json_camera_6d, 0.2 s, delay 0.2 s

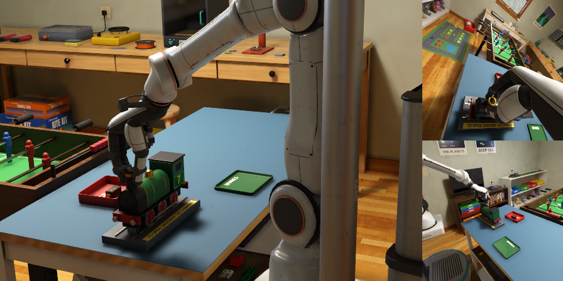R -183 79 1564, 3 96 29, -67 -20 71, 13, tips 19 48 176, 35 82 178, 9 82 177, -14 61 79, -31 60 72. Base. Camera 1482, -3 -95 -30
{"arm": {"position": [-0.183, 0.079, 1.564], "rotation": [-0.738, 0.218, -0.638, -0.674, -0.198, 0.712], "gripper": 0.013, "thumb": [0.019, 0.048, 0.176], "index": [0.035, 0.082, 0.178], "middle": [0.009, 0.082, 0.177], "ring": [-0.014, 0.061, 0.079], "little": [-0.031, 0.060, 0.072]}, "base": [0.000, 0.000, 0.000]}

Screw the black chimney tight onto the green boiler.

{"arm": {"position": [-0.182, 0.078, 1.565], "rotation": [-0.903, 0.159, -0.399, -0.428, -0.255, 0.867], "gripper": 0.001, "thumb": [0.027, 0.072, 0.168], "index": [0.032, 0.068, 0.173], "middle": [0.008, 0.071, 0.172], "ring": [-0.015, 0.061, 0.079], "little": [-0.031, 0.060, 0.072]}, "base": [0.000, 0.000, -0.001]}
